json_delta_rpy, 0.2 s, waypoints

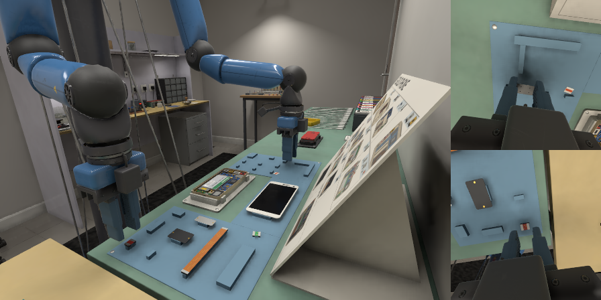R 331 -275 40, 0 0 -100, 0 -100 0, 23. L 474 216 33, 0 0 -100, -8 -100 0, 28. Base. Camera 666 -489 282, -49 82 -30, 86 50 -4

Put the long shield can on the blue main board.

{"right": {"position": {"x": -0.3, "y": -0.1, "z": 0.0}}, "left": {"position": {"x": -13.3, "y": -39.6, "z": 14.5}, "rotation": {"roll": 0.0, "pitch": 0.0, "yaw": 0.7}, "grip": 0.24}, "base": {"forward": 0.0, "left": -0.1, "turn_left": 0.0}}
